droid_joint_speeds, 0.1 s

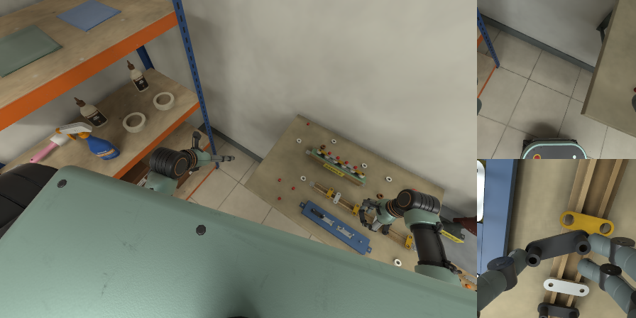R joints -5 35 86 35 -81 1, 385 -450 925, 0 0 -100, 100 -6 0, 45, tips 0 -32 145, 12 34 147, -12 26 146. L joints -28 4 138 12 -72 96, 393 204 1095, 60 -17 -78, -2 -98 20, 126, tips 0 75 145, 12 -74 147, -12 -74 147. Torso joints 945. Base. Camera 113 17 1687, 44 13 -89, 29 -96 0

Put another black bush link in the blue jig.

[-0.16, 0.01, 0.33, -0.02, -0.12, -0.54, 0.76, 0.000, 0.000, 0.000, 0.000, 0.000, 0.000, 0.000, 0.000, 0.000, 0.00, 0.00, 0.00, 0.00, 0.00, 0.00, 0.00, 0.000, 0.000, 0.000, 0.000, 0.000, 0.000, 0.000, 0.000, 0.000, 0.000, 0.000, 0.000, 0.00]
